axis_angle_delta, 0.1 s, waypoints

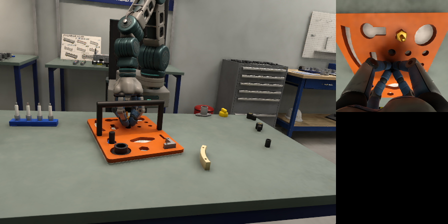R 459 -22 40, 21 5 -98, 49 86 15, 12, tips 0 -16 156, 15 0 156, 0 15 157, -16 0 157. Base. Camera 1326 -75 347, -93 21 -29, 19 98 9

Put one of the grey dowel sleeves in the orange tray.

position: 0.0 0.0 -0.2; gripper: 0.0; thumb: 0.0 1.2 -0.6; index: -2.0 0.0 -1.2; middle: 0.0 -2.1 -1.3; ring: 2.1 0.0 -1.3
base: 0.0 0.0 0.0
